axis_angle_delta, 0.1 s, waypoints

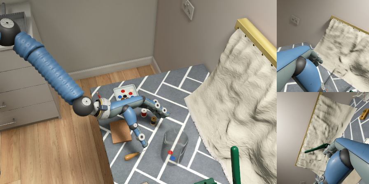R 628 -219 313, 37 93 7, 89 -33 -32, 154, tips 26 -17 196, 37 167 199, 7 168 200, -22 168 194. L 816 225 148, 54 -64 -54, -77 -64 0, 148, tips 27 12 198, 37 -161 200, 7 -162 199, -22 -163 194. Camera 558 -307 1094, 21 60 -77, 95 -30 2

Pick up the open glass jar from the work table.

right position: 0.0 0.0 0.0
left position: 0.8 -1.0 -0.7; rotation: 0.43 -0.35 0.83 0.5; gripper: 13.7; thumb: 0.0 -0.6 0.0; index: 0.0 0.5 0.0; middle: 0.0 0.5 0.0; ring: 0.0 0.5 0.0
